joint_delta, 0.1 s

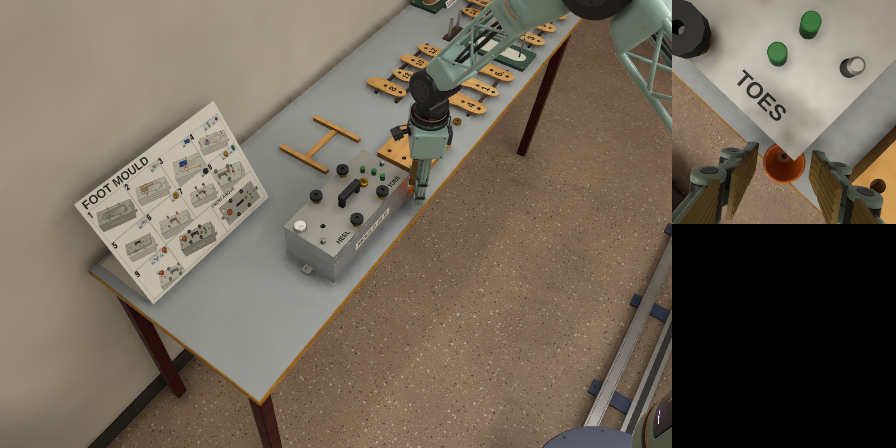R joints 15 56 93 0 32 -51, 847 -220 62, 0 0 -100, 58 -81 0, 59. Torso joints 204. Base. Camera 431 728 1187, 36 -50 -79, -81 -59 1

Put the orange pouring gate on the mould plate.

R500500500500500500479
